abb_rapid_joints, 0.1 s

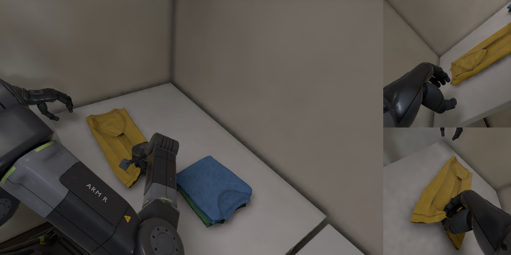R joints 8 56 -32 111 76 -51 -43, 334 -217 16, 2 5 -100, 38 92 5, 2, tips 16 40 122, 21 58 125, 4 58 125, -13 55 122, -28 56 109. L joints -26 20 -5 134 21 -45 -5, 331 170 74, 36 -15 -92, -86 34 -39, 42, tips 15 -18 124, 21 -75 126, 4 -76 125, -12 -76 122, -28 -78 110. Torso joints 340. Base. Camera -78 -619 682, 68 37 -64, 54 -84 8
T_ROB_R: MoveAbsJ [7.7,56.2,-32.3,111.3,75.8,-50.9,-42.5], vmax, fine, tool0;
T_ROB_R: g_MoveTo 2.2;
T_ROB_R: Set_thumb [15.7,40.5,122.5];
T_ROB_R: Set_index [20.9,57.9,124.7];
T_ROB_R: Set_middle [4.0,57.5,124.8];
T_ROB_R: Set_ring [-12.6,54.5,121.9];
T_ROB_R: Set_little [-28.1,55.7,109.4];
T_ROB_L: MoveAbsJ [-25.9,20.3,-5.0,134.3,20.6,-44.6,-4.7], vmax, fine, tool0;
T_ROB_L: g_MoveTo 42.4;
T_ROB_L: Set_thumb [15.0,-17.8,124.4];
T_ROB_L: Set_index [20.8,-74.9,125.7];
T_ROB_L: Set_middle [4.1,-75.7,125.4];
T_ROB_L: Set_ring [-12.5,-75.7,121.9];
T_ROB_L: Set_little [-27.9,-78.2,109.6];
Set_torso [340.2];
Set_base [0.0,0.0,0.0];

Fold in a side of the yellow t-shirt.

T_ROB_R: MoveAbsJ [8.0,56.5,-32.2,111.9,75.7,-51.4,-41.7], vmax, fine, tool0;
T_ROB_R: g_MoveTo 0.0;
T_ROB_R: Set_thumb [15.7,45.0,120.9];
T_ROB_R: Set_index [20.7,54.3,123.5];
T_ROB_R: Set_middle [4.0,56.5,124.5];
T_ROB_R: Set_ring [-12.5,53.6,121.6];
T_ROB_R: Set_little [-28.0,55.7,109.4];
T_ROB_L: g_MoveTo 42.7;
T_ROB_L: Set_thumb [15.0,-18.0,124.3];
T_ROB_L: Set_index [20.9,-75.6,125.7];
T_ROB_L: Set_middle [4.1,-76.0,125.4];
T_ROB_L: Set_ring [-12.5,-75.9,121.9];
T_ROB_L: Set_little [-27.9,-78.0,109.6];
Set_base [0.1,0.1,0.0];
